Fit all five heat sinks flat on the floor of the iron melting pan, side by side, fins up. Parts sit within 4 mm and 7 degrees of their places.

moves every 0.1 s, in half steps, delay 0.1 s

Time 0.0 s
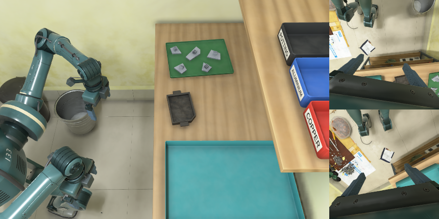C555 R435733332499600500533500595110e387692277 L438735416500600500532500595110e386699468

hold
B501501501
B503503502
B505506504
B508510506
B510514508
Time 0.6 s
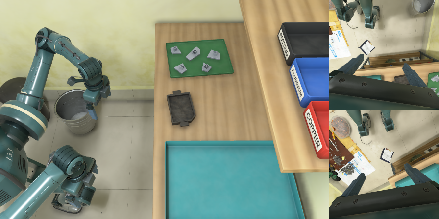C555 R437733333499600500532500595110e389692278 L439735418501600500532500595110e387698469

B513517509
B516520511
B518522513
B520525515
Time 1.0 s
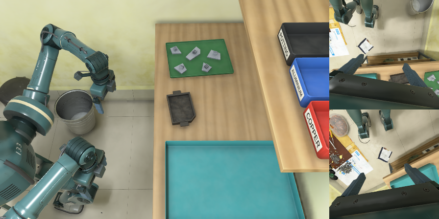C555 R444733340499600500530500596110e398692284 L445735425501600500529500596110e391699475

B521527517
B524530518
B526533519
B527535520
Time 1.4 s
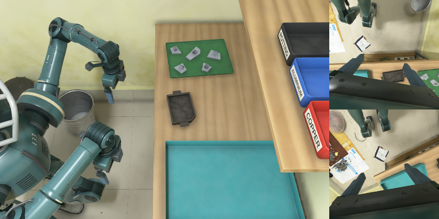C555 R457733354499600500525500597110e413692295 L453735438501600500524500597110e397699485

B528536521
B529537522
B530539523
B531541524
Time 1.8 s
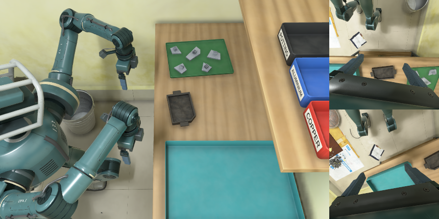C555 R475733374499600500518500598110e438692315 L465735458501600500518500598110e407699504

B531541524
B532541524
B532541524
B532541524
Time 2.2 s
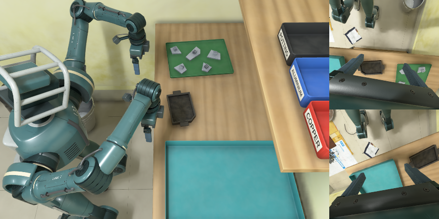C555 R489733394499600500512500599110e454692330 L474735477501600500511500599110e413699517

B531541524
B531540524
B530539523
B529537522
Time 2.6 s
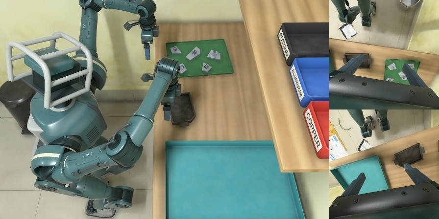C555 R504733417499600500505500600110e473692351 L483735499501600500504500600110e419699534

B528536521
B527534521
B525533519
B524531518
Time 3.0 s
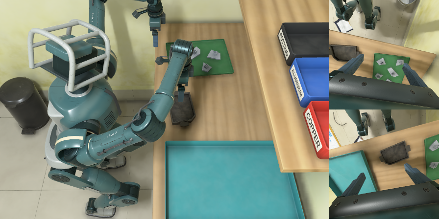C555 R518733441499600500498500600110e493692375 L491735521500600500497500600110e425699553

B522528516
B520525515
B518522513
B515519512
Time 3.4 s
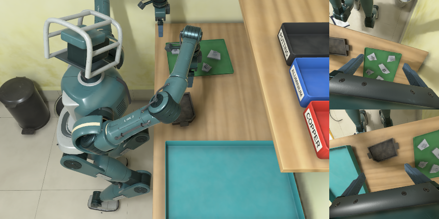C555 R526733457499600500493500600110e503692389 L495735537500600500493500600110e427699565

B513516510
B510513508
B508510506
B505507504
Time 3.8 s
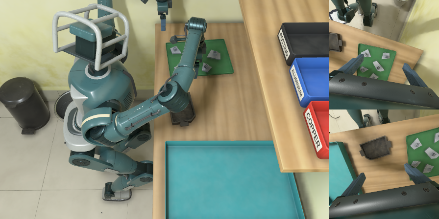C555 R529733466499600500491500600110e508692396 L497736545500600500490500599110e428699570

hold
hold
hold
hold
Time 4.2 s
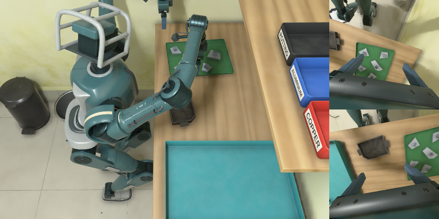C555 R530733469499600500490500599110e509692399 L497736547500600500489500599110e429699572

hold
hold
L499500503500498500500
L499502509497496499500
L500504517494492496500
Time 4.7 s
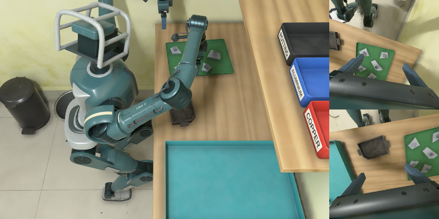C555 R530733469499600500490500599110e509692399 L497736547501600500488500599110e428699572

L501508525492488495500e487526511
L501512532490486495500e484532515
L501518536487484494500e486542518
L502524540485482495500e486552520
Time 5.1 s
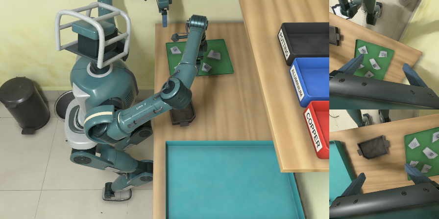C555 R530733469499600500490500599110e509692399 L497737552504600495481506598110e426704574

L506530538483482496500e491560521
L512538536481482496500e500566522
L517546532481482496500e506572521
L524552523480484497500e518574519
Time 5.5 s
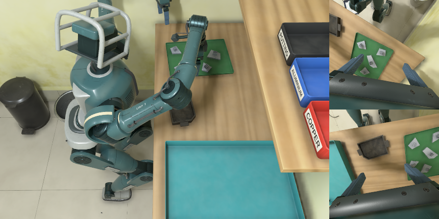C555 R530733469499600500490500599110e509692399 L499745561509598481468521592110e425721580

L533556513480488499500e528578517
L541558501482492503500e544572513
L551558489484496504500e557570508
Re500500500 L557554476487498505500e565562503
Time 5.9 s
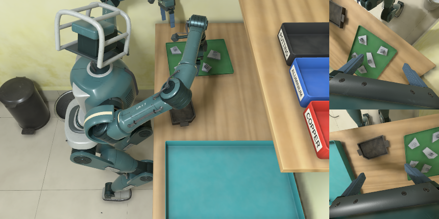C555 R530733469499600500490500599110e509692398 L507757563511594468460534585110e433736583

L564548465491502505500e577550499
L569538457496506506500e587536493
L571532450502508506500e591520487
L569522446507510506500e587510482
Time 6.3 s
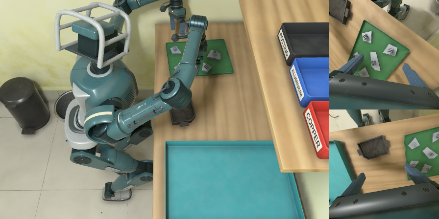C555 R530733469499600500490500599110e509692399 L520767555505593463461536584110e451745581

L566514443512510504500e588498477
L565506445517510504500e586484474
L558498450520510503500e578478470
L551490455522508500500e570472469
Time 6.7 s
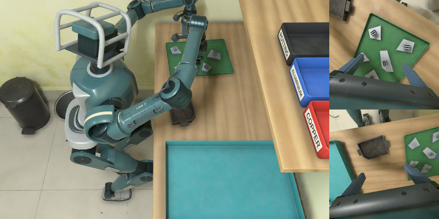C555 R530733469499600500490500599110e509692399 L534769543499596472466526590110e469743575

L546488459521508498500e560464471
Re498502501 L541486467523506498500e549462473
L535482474523504498500e539464474
Re498504501 L527482481520502497500e534466476
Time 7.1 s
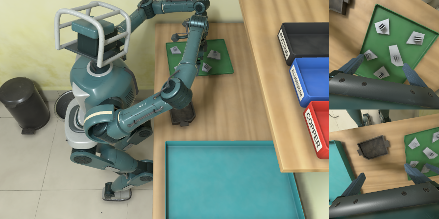C555 R530733469499600500490500599110e510691398 L544766535498599488471511595110e480735569

L522484485516502496500e524472480
L517488489512502498500e516482485
L511490494508502499500e513484489
L503496497
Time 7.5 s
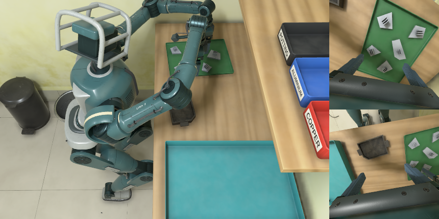C555 R530733469499600500490500599110e509692399 L548763533500600499472501596110e484730565

hold
hold
L500500500
hold
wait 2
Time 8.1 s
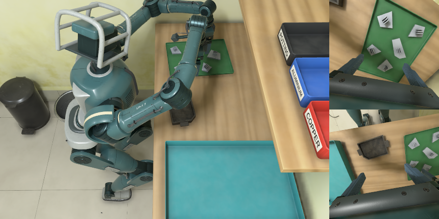C555 R530733469499600500490500599110e509692399 L548763532500600500473500596110e485730565

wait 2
R505500490500502500500 L493502505500506500460
R511500479 L485504510500516500460
R518500463500504500500 L473508514500526500460
R523500453500506500500 L468510518500532500460
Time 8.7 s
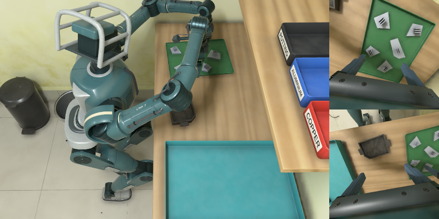C555 R532733465499600500492500600110e510692395 L545764534500600500483500599093e482731567

R529500442500508500500 L465510522500536500460
R533500434500510500500 L465510522500536500460
R535500429500510500500 L465512522500536500466
R537500428500510500500 L465512520500538500500
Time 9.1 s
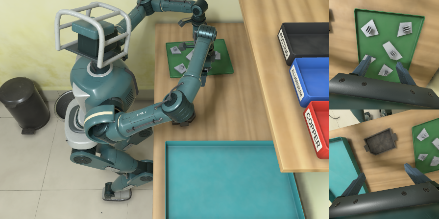C555 R539733451499600501498499600110e511694383 L538766539500600500509500600070e474733572

R538500430498510501500e495504453 L465512520500538500500
R536498431498510501500 L465514522500536500500
R535498429500510500500 L465514522500536500500
R534500427500508500500 L467514521500536500500
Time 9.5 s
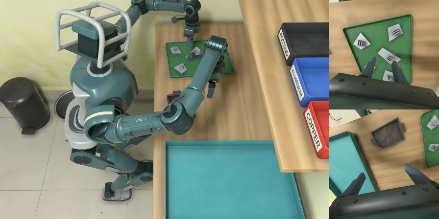C555 R546733436499600500505500600110e510695373 L531769543500600500536500593041e466735576

R537500428500508500500 L467514519501536502500
R536500431500510500500 L465516522501536502500
R535500429497510499500 L467518521500536500500
R537500428497510499500e490506469 L467520519500538500500
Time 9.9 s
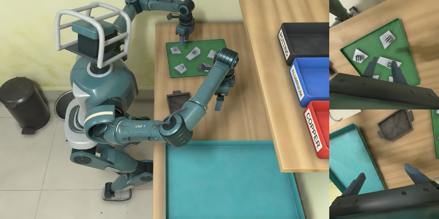C555 R553733421499600500512500599110e509698365 L524772547500600500559500580041e458736579

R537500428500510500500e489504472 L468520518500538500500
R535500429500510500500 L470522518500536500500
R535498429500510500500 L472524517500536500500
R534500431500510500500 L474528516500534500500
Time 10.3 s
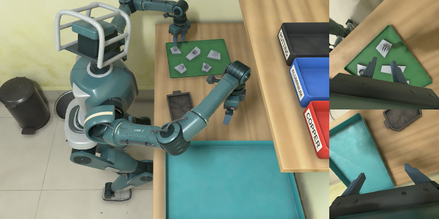C555 R561733406499600501519500598110e507700359 L517777551500600500579500561041e450737581

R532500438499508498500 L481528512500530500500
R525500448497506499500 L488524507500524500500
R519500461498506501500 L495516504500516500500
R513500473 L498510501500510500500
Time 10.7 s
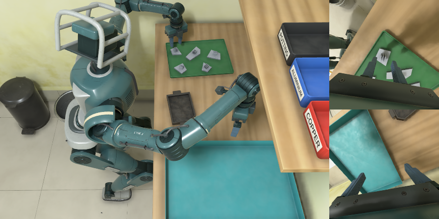C555 R566733395499600500524500597110e507702357 L514782553500600500589500546041e446738582

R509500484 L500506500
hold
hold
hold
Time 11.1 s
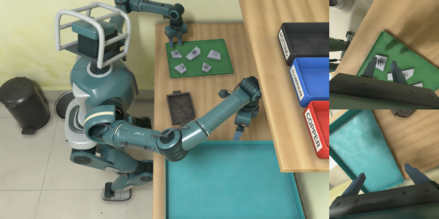C555 R567733393499600500525500597110e507702357 L514783553500600500590500544041e446738582

L500496478502502499500
L502494461
L503498463500502500500e521494498
L502506476500502500500
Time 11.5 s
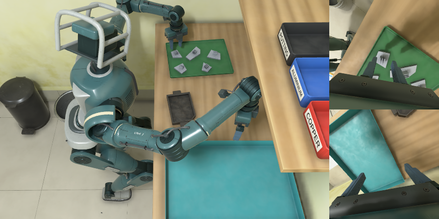C555 R567733393499600500525500597110e507702357 L515782547500600500590500543041e449738582

L500506489
hold
R500500500
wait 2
L500514500
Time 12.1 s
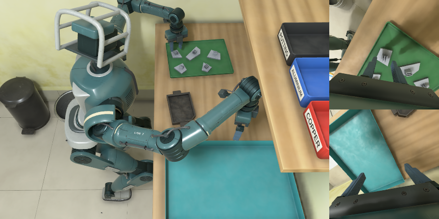C555 R567733393499600500525500597110e507702356 L515783546500600501591499543041e449738582

L502526499500502500500
L500532500
L500528500
L500522500
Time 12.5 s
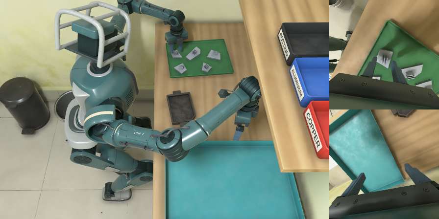C555 R567733393499600500525500597110e507701356 L515787546500600501591499542041e449739582

L500516500
L500510500
hold
hold
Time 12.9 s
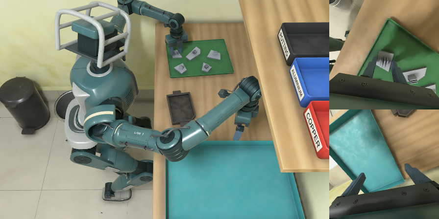C555 R567733393499600500525500597110e507701356 L515791546500600501591499542041e449739582

L500500500500500500460
hold
hold
hold
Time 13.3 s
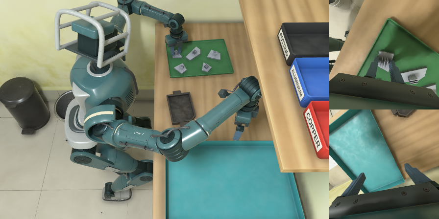C555 R567733393499600500525500597110e507701356 L515791546500600501591499542022e449739582

hold
hold
hold
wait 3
L500482500
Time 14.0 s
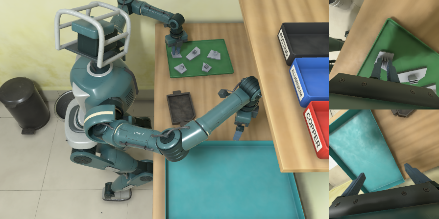C555 R567733393499600500525500597110e507701356 L515791546500600501591499542016e449739582

L499460498
L501438491500496500500
L507426478500490500500
Re498500501 L514428446499474503500e555482488
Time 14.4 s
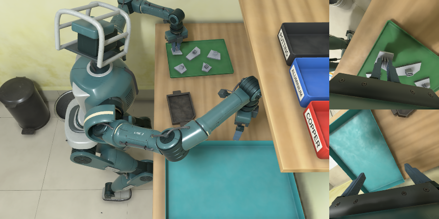C555 R567733393499600500525500597110e507701356 L515779544501600501589499545016e452738581

L522440410499458503500e579476478
L526464389500448500500e595482468
L527486379500444500500e601486457
L519498377498444501500
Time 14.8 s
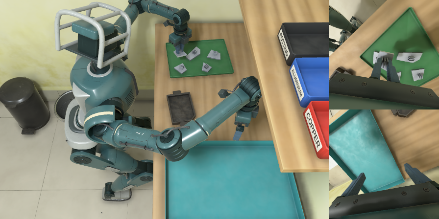C555 R567733393499600500525500597110e507702357 L520771525500600501572499569016e465734577

L512500375498442501500
L502500375498442501500
L491500375498442501500
L477500378497442499500
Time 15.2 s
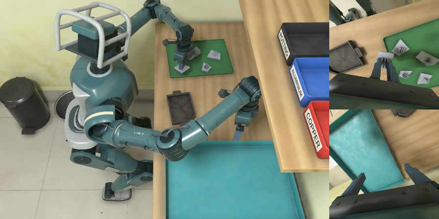C555 R567733393499600500525500597110e507702357 L521771499499600501539500592016e485732565

L466502382497442499500e562476427
L462506399498448501500e551478431
L465512415498456501500
L474522437498468501500
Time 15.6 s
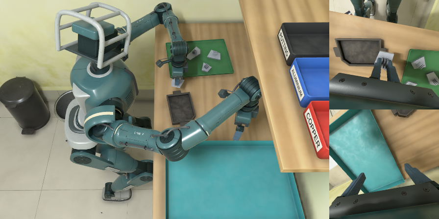C555 R567733393499600500525500597110e507702357 L514772473500600500497500600016e501728546

L481528456498478501500
L489526476500488500500
L496520491500494500500
L499510498
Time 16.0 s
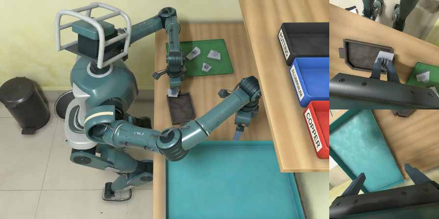C555 R567733393499600500525500597110e507702357 L511777467500600500486500599016e504729542

hold
hold
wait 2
L507506497
L512514493500498500500
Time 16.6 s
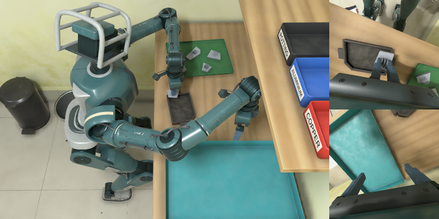C555 R567733393499600500525500597110e507702357 L512778467500600500486500599016e504730541

L511522494500496500500
L507528495
L503534497
L501536497
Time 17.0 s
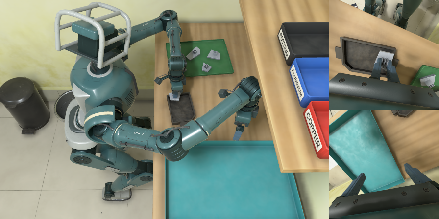C555 R567733393499600500525500597110e507702357 L513784466500600500484500599016e505733540

L500528500
L500518500
L498510501
L498506501
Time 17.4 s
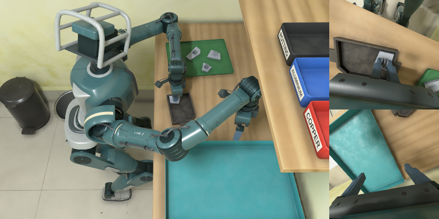C555 R567733393499600500525500597110e507702357 L513789466500600500484500599016e505735540

L499504503
L499504503
L498504501
hold
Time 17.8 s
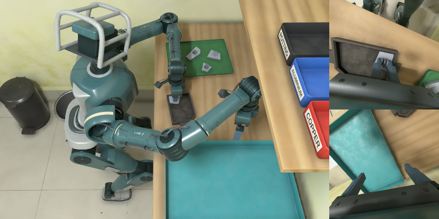C555 R567733393499600500525500597110e507702357 L513790466500600500484500599016e505736541

L500502500
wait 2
L500502500498500501510
L500502500498500501506
hold
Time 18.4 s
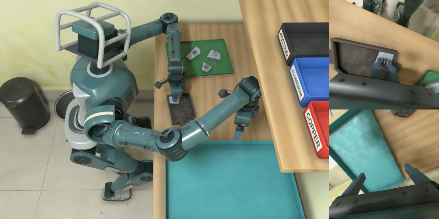C555 R567733393499600500525500597110e507702357 L513790466500600499484501599021e505736541

hold
L500488500
L500470500
L503458507502508499500
